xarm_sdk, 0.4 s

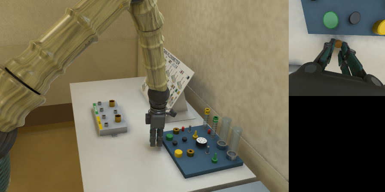R 700 -275 36, 0 0 -100, -75 -67 0, 20. Base. Camera -102 -822 743, 71 54 -45, 62 -78 3
arm.set_servo_cartesian([700.1, -274.6, 35.9, 179.9, 0.0, -48.2])
arm.set_gripper_position(152)
base.move(0.0, 0.0, 0.0)

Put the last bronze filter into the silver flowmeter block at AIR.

arm.set_servo_cartesian([699.4, -220.7, 60.4, 179.9, 0.0, -48.2])
arm.set_gripper_position(109)
